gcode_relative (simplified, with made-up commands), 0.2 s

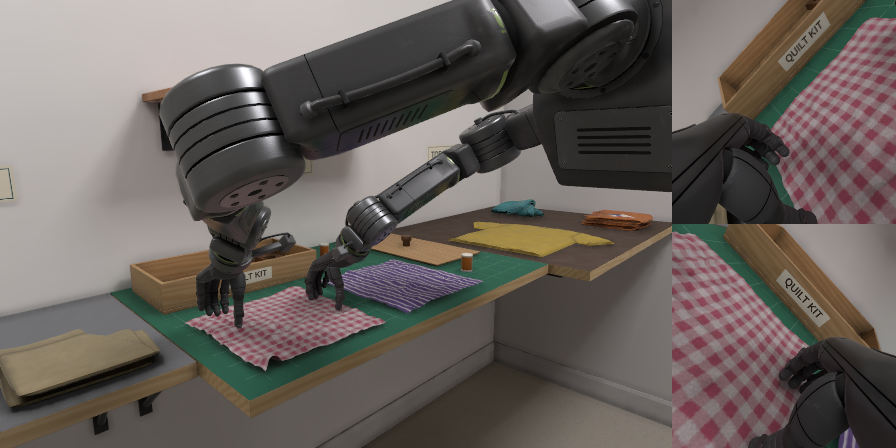R 544 101 19, 7 1 -100, 99 12 7, 57, tips 14 3 104, 18 73 105, 3 73 105, -10 74 102, -23 75 92. L 542 312 47, 0 0 -100, -99 12 0, 55, tips 13 -5 105, 18 -73 105, 3 -73 106, -11 -73 102, -23 -75 92. Base. Camera -119 656 336, 73 -65 -19, -67 -75 -2

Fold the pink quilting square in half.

T1 G91 G1 X0.8 Y-1.8 Z-2.1 A-0.2 B1.5 C0.4 S55.3
T1 M100 (thumb) -1.3 2.7 0.0
T2 G91 G1 X0.3 Y-0.1 Z-17.5 A0.0 B0.0 C0.0 S55.3
